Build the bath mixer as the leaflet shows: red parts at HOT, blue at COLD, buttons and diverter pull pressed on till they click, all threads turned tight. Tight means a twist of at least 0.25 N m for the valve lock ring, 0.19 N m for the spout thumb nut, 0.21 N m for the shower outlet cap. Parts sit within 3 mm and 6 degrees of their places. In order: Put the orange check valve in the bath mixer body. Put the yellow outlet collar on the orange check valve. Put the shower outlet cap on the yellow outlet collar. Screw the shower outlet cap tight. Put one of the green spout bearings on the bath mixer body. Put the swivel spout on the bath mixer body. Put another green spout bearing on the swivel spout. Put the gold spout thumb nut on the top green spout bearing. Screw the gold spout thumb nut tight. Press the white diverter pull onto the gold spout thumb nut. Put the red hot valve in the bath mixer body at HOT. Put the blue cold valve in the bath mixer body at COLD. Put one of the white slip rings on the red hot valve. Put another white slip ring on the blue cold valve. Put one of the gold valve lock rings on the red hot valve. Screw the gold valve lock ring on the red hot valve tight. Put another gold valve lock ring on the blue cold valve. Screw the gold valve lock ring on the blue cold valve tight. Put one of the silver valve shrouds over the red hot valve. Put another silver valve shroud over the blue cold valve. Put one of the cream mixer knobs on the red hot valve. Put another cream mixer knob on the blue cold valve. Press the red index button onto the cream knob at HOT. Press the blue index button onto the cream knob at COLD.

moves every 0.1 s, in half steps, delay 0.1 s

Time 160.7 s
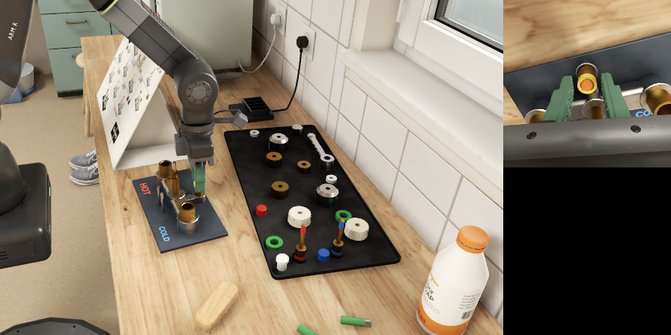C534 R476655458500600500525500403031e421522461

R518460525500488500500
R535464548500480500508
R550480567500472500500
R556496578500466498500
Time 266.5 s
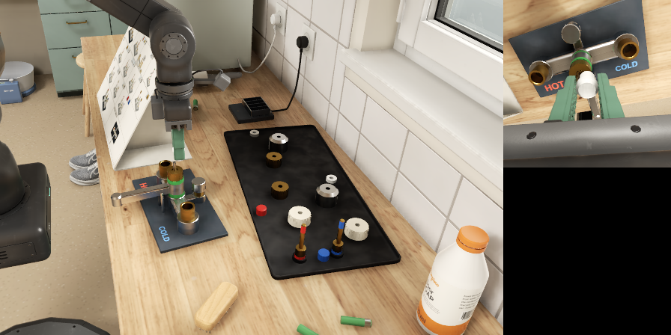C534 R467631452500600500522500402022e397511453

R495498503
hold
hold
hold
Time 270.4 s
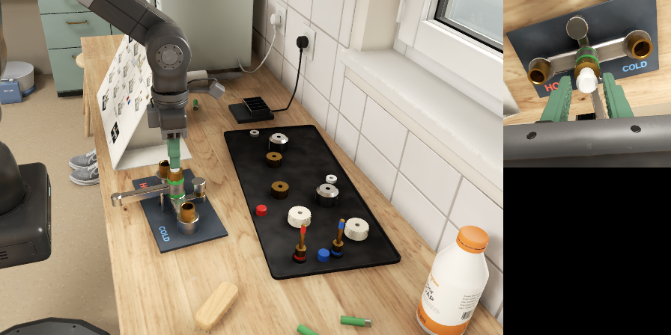C534 R465635453500600500523500403034e398512454

R556470467500500500484
R576490458
R585508453
R587514452
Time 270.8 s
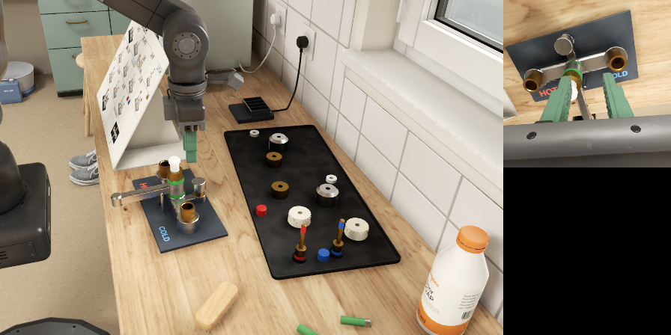C534 R479630445500600500523500403019e409515452

R583514451
R583514451
R583514451
R585514451
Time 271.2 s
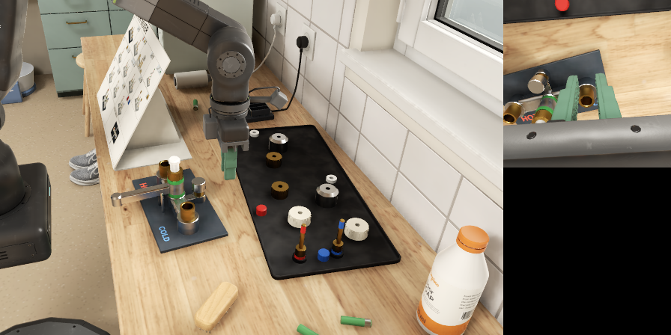C534 R498634435499600500523501403018e425523448

R585514451
R583516453
R578514456
R570512459
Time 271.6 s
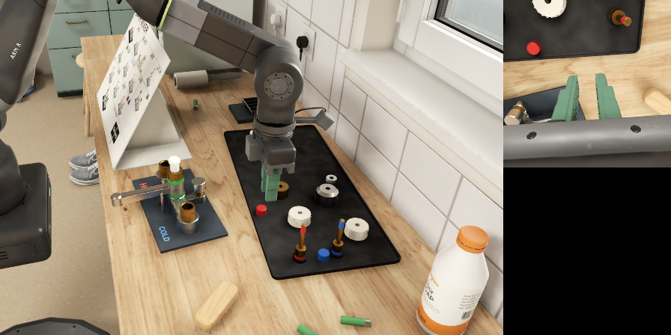C534 R514637425499600500523501403018e437532444

R556508467
R540506478
R522502487
hold
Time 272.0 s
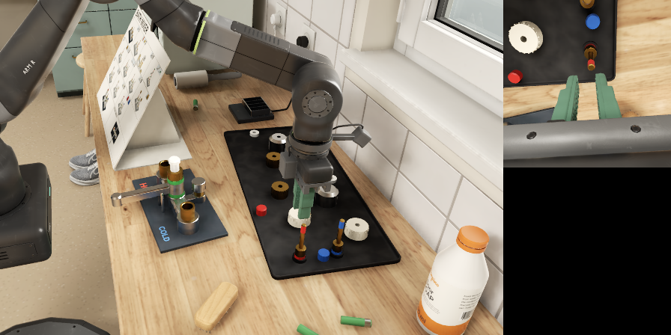C534 R527639418499600500523501403018e447541440

hold
R498498502
hold
R498508502
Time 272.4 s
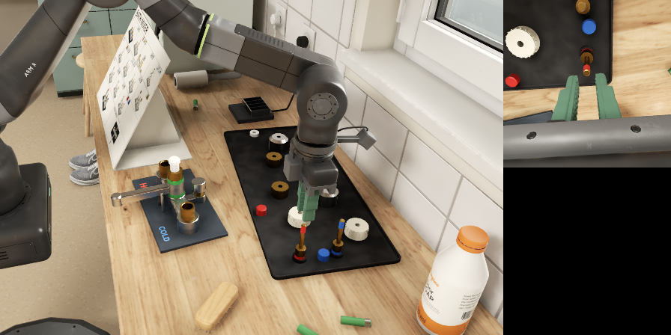C534 R528640417500600500523500403018e447542440

R498522502
R498540502
R496552501
R496548501
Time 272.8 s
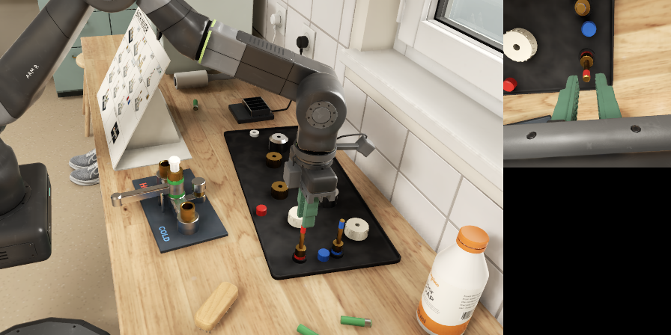C534 R529645417500600500523500403018e449544440

R498530502
R498512502
hold
hold
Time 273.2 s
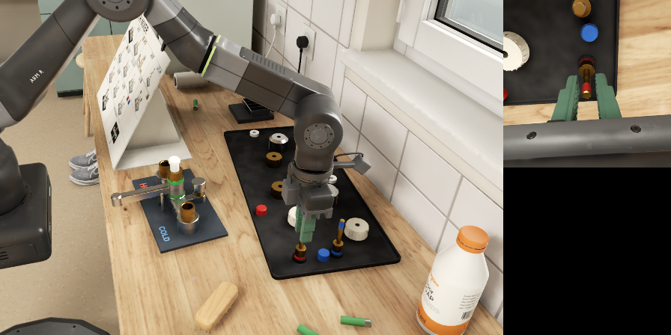C534 R529652417500600500523500403018e452547440

R498498502500500500482
hold
hold
hold
hold
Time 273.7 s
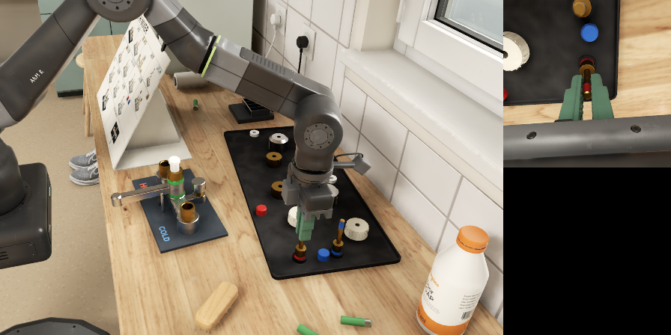C534 R528652417500600500523500403008e452547440

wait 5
R496496501
hold
hold
hold
R498480502
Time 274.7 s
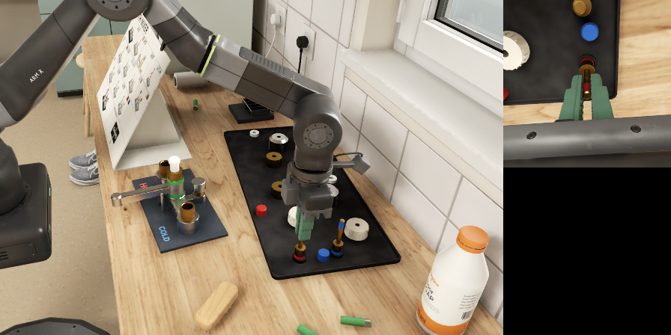C534 R528652417500600500523500403008e451547440

R495462505
R489444516500498498500
R478438533500496500500
R463444555498496500500
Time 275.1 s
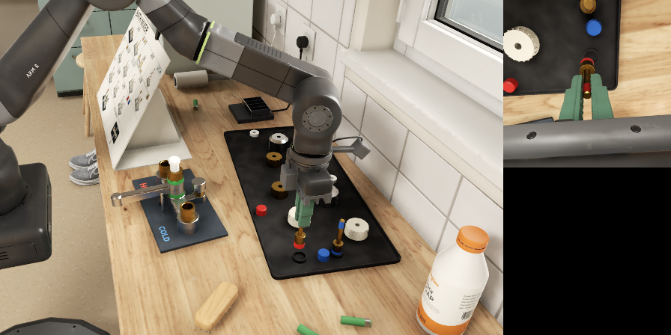C534 R527644419500600500524500403008e448543441

R450460571500496500500
R442474580500494500500
R438484579500492500500
R433490576500492502500
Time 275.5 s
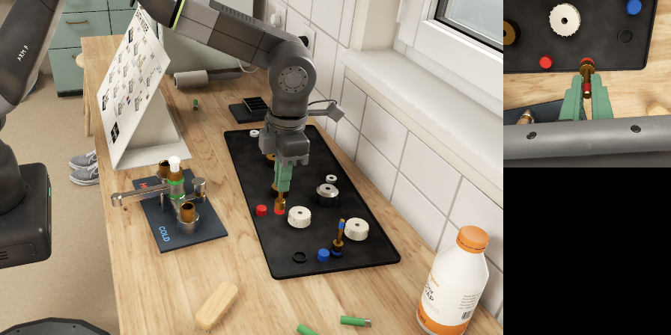C534 R515636437501600500529499404008e435530450

R427492573500494502500
R424492569502494500500
R421492564502492500500
R419492560500494500500
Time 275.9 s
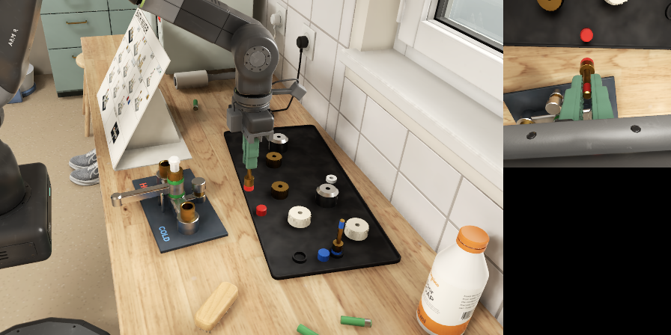C534 R499635452500600500534500406008e423522456

R416492557500494500500
R412492552500494500500
R409492546500492502500
R408492542502492502500
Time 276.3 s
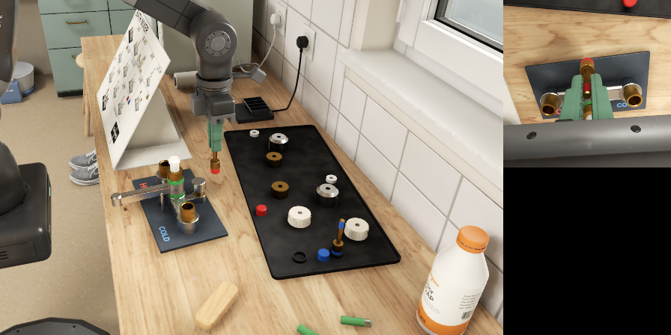C534 R483633462501600499538499407008e412517459

R407494535502494500500
R414494528500494500500
R423494524
R442496517502496502500
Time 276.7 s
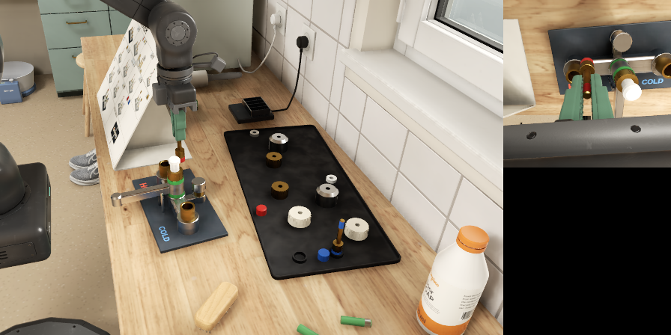C534 R464632470500600499542499409008e397512459

R460496510
R481498503
R494498501500500500500
hold
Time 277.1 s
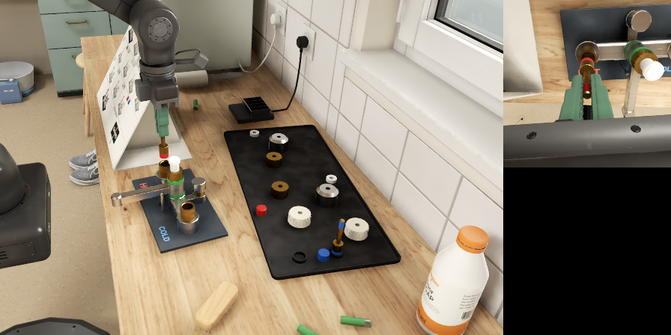C534 R456632472500600500544500410008e391510458

hold
hold
hold
R500500498
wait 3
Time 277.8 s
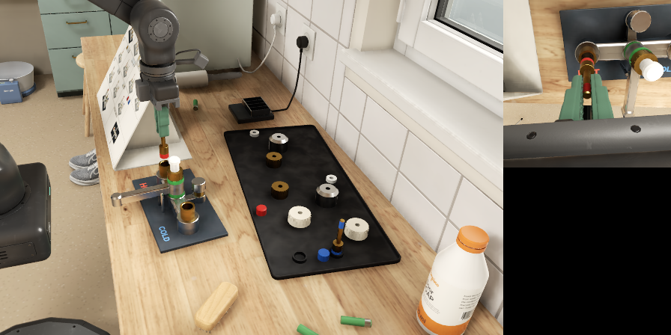C534 R457632471500600500544500410008e391510458

R498506500
R498514500
R500516500
R500516500
R498516498
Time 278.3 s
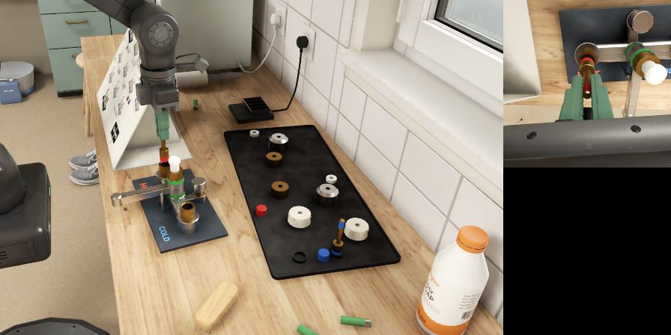C534 R457634472500600500544500410008e393510458

R498518498
R498524500
R498530500
R498524500
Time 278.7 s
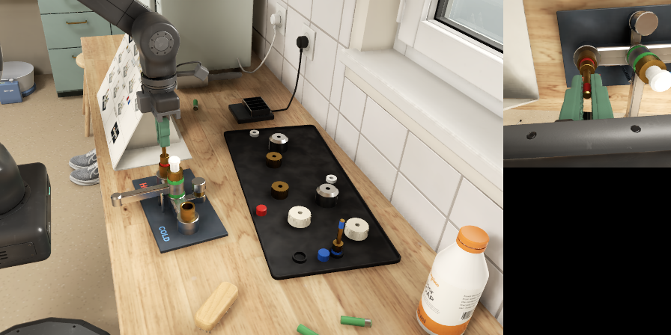C534 R457639471500600500544500410008e396512460

R498514500
hold
hold
R498500500500500500510
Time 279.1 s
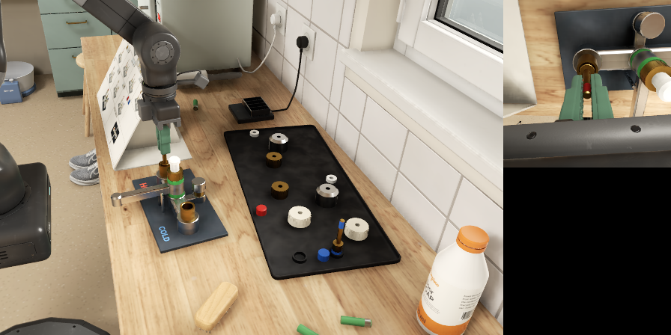C534 R457643471500600500544500410008e399513462

hold
hold
hold
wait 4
R500496500
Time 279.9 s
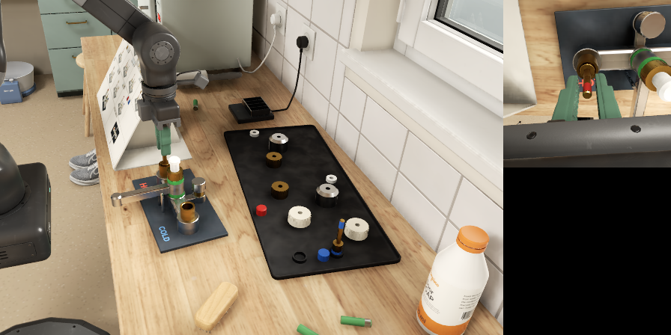C534 R457643471500600500544500410018e399513462

R500480500
R500462498
R507444497
R521438495500502500500
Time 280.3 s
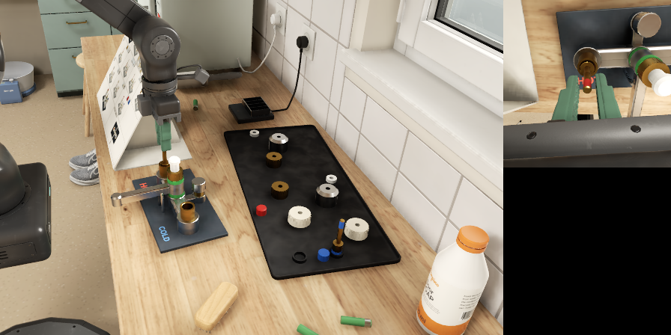C534 R457637471500600500544500410018e394511459

R555458489500506500500
R586484482500510500500
R601504478500512500500
R602510474498512500500
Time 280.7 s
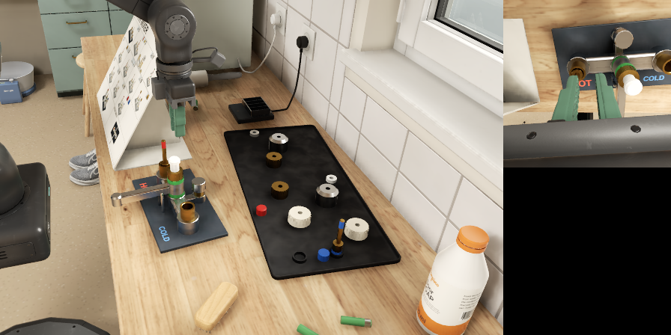C534 R471630469500600500539500408018e402513459

R598510470498512500500
R595510465500512498500
R594510461500512498500
R592510456500512498500
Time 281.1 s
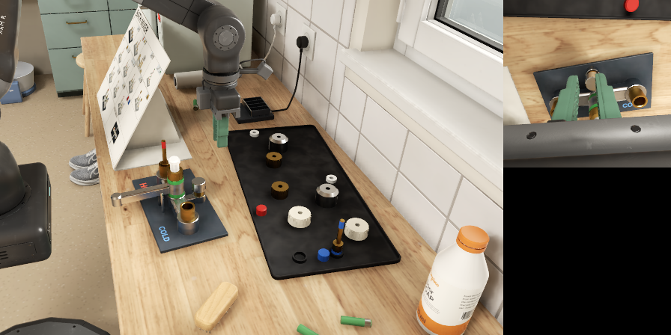C534 R493633462500600500530500405018e420521459

R591510454500512498500
R587508450500512498500
R584508445498512500500
R582510443498512500500
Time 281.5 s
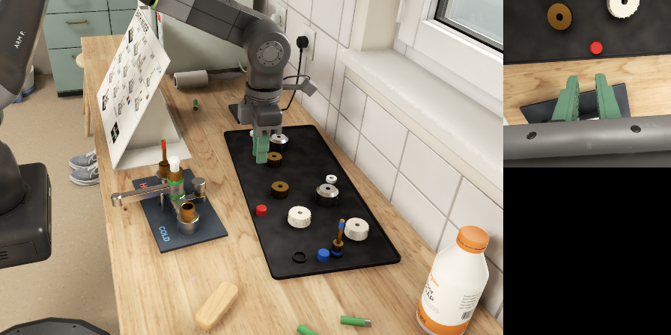C534 R513635451500600500521500402018e435530455

R581510440500512498500
R579508436500512498500
R576508431500512498500
R572510431500512498500
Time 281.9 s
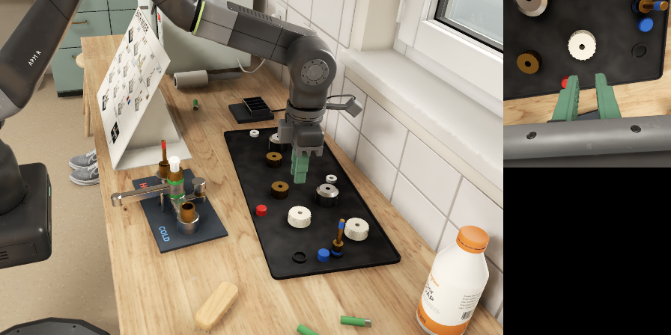C534 R529637439500600500513500401018e445539451

R563508435498512500500
R552506444498510500500
R537504458500506498500
R523502471500504498500
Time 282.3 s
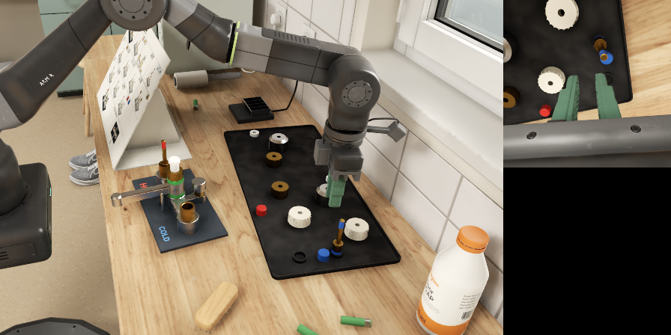C534 R543639425499600500505500400018e457553444

R510500486
hold
hold
hold
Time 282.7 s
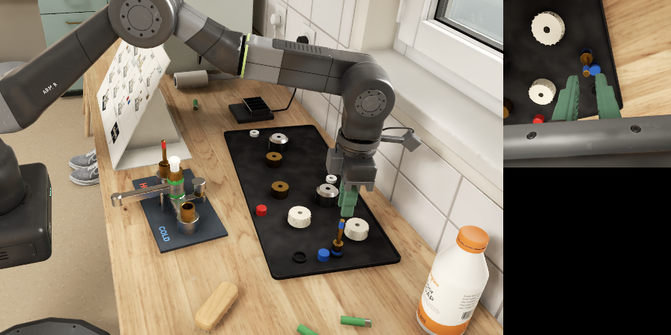C534 R547640421500600500503500400018e459557442

hold
hold
R495498503
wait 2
R498496502
hold
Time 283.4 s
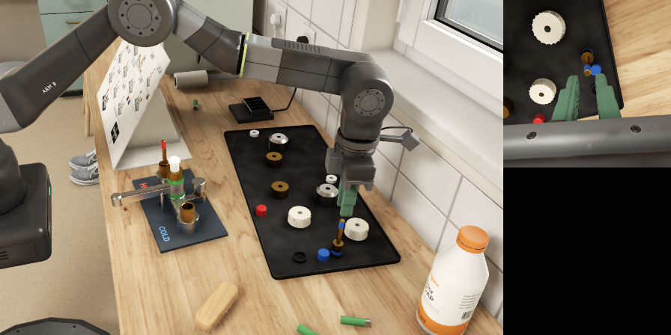C534 R547640421500600500503500400018e459557442

R498500502
R498516502
R498534502
R498548502
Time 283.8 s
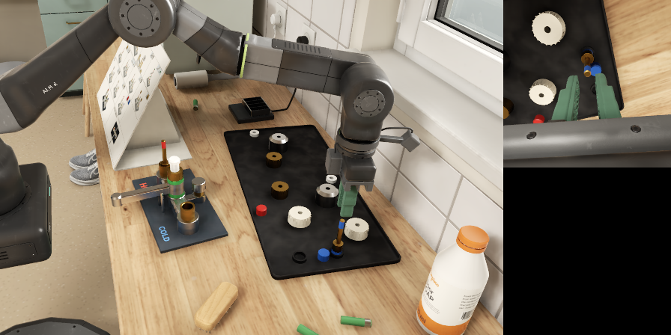C534 R547642421500600500503500400018e460558442

R498550502
R496538501
R496520501
R498506500
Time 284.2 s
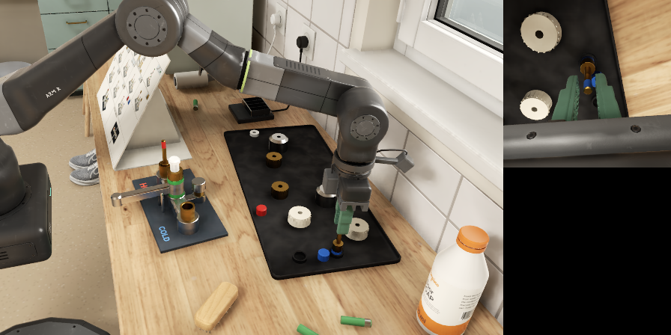C534 R547652421500600500503500400018e462561442

hold
hold
R498496502500500500482
hold
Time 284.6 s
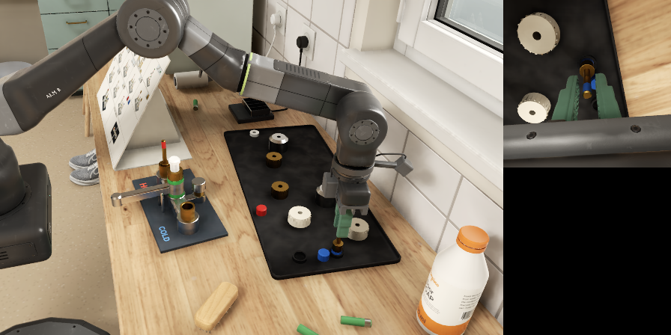C534 R547652421500600500503500400018e462561442

hold
hold
hold
hold
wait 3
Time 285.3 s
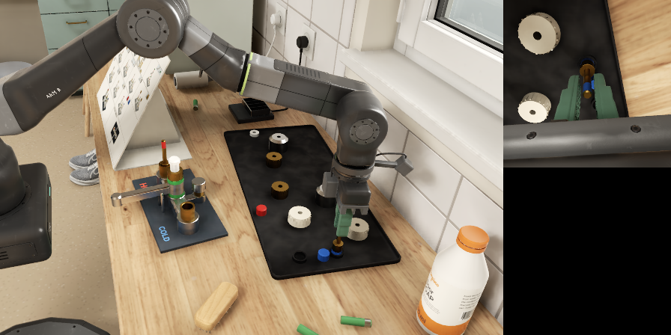C534 R547652421500600500503500400008e462561442

hold
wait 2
R496480501
R493460503
R479444505
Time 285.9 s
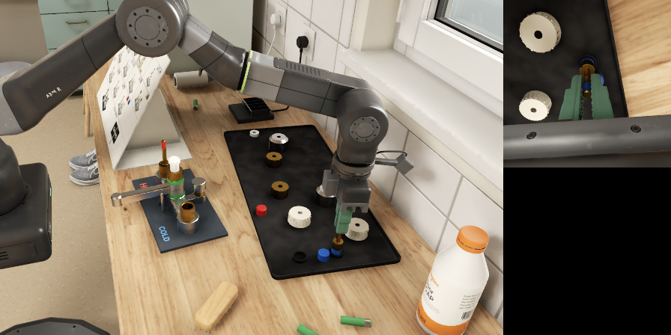C534 R547650421500600500503500400008e461561442

R458442509
R429454515
R406472519
R395482519
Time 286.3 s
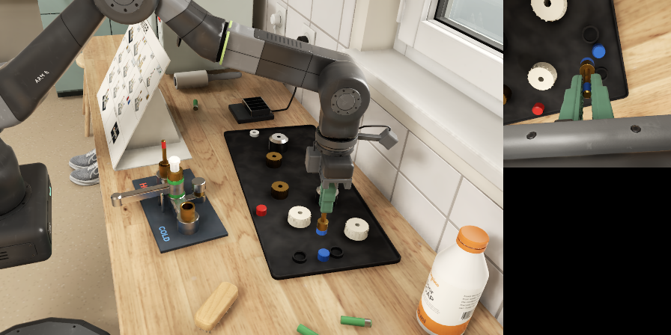C534 R533639424500600500503500400008e449544444

R395484519
R395486519
R393486521
R393484521
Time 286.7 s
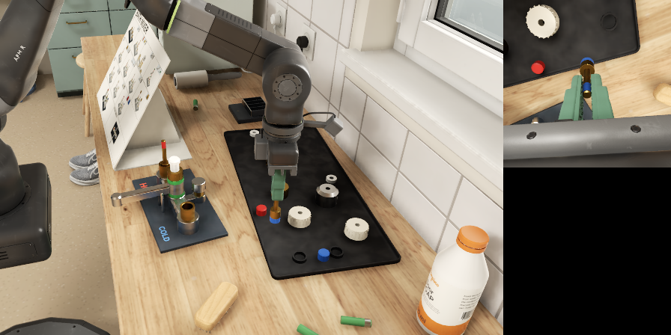C534 R513637428501600500503500400008e437532445

R395484521
R395486519500498502500
R398486518
R406486517
